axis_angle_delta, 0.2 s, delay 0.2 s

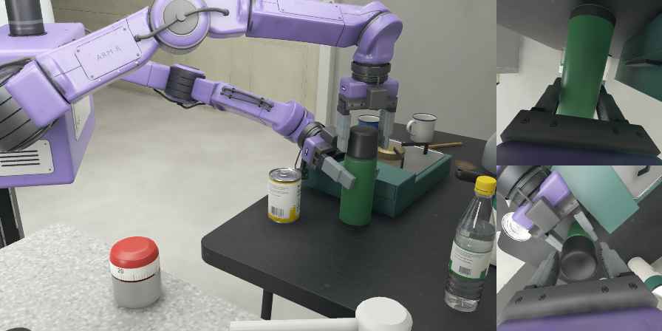R 665 -178 783, 0 0 -100, 100 4 0, 72. L 666 -181 715, 45 -85 -27, 88 47 0, 59. Camera 312 -1014 1118, 14 91 -40, 99 -15 0

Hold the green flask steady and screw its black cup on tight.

right position: 0.0 0.0 0.1; rotation: 0.00 0.00 1.00 56.8
left position: 0.0 0.0 -0.1; rotation: 0.97 0.23 0.12 0.3; gripper: 5.0
